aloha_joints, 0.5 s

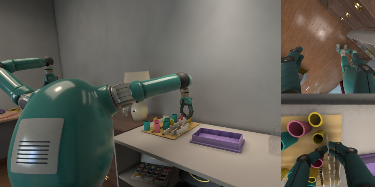R joints 96 88 -83 66 102 -82 122, 525 -563 71, -4 -5 -100, -54 -84 7, 0, tips 0 -8 144, 12 7 146, -12 7 146. L joints 32 124 12 107 -52 97 -60, 376 379 300, 0 0 -100, 0 -100 0, 126, tips 0 75 145, 12 -74 147, -12 -74 147. Torso joints 408. Base. Camera -668 -456 404, 98 18 -12, 17 -98 -7
[0.553, 2.172, 0.215, 1.863, -0.916, 1.698, -1.049, 1.00, 0.000, 0.075, 0.145, 0.012, -0.074, 0.147, -0.012, -0.074, 0.147, 1.673, 1.541, -1.452, 1.149, 1.775, -1.426, 2.130, 0.00, 0.000, -0.008, 0.144, 0.012, 0.007, 0.146, -0.012, 0.007, 0.146, 0.408, 0.000, 0.000, 0.000]

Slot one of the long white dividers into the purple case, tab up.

[0.556, 2.170, 0.214, 1.865, -0.917, 1.699, -1.047, 1.00, 0.000, 0.075, 0.145, 0.012, -0.074, 0.147, -0.012, -0.074, 0.147, 1.703, 1.630, -1.413, 1.239, 1.768, -1.491, 2.026, 0.00, 0.000, 0.015, 0.131, 0.012, -0.012, 0.136, -0.012, -0.012, 0.136, 0.408, 0.000, 0.000, 0.000]
